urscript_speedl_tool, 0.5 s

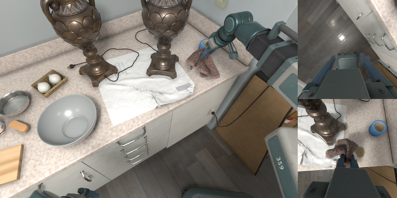R 245 525 601, -16 91 39, 93 0 38, 17. L -185 547 -14, 0 100 0, 10 0 99, 80. Camera 703, -3 83 56, 100 4 0

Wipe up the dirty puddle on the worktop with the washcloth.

speedl(in_tool([0.057, 0.159, 0.027, -0.14, 0.00, 0.32]), a=5) # right
rq_move(224) # right
speedl(in_tool([0.000, 0.000, 0.000, 0.00, 0.00, 0.00]), a=5) # left
rq_move(0) # left
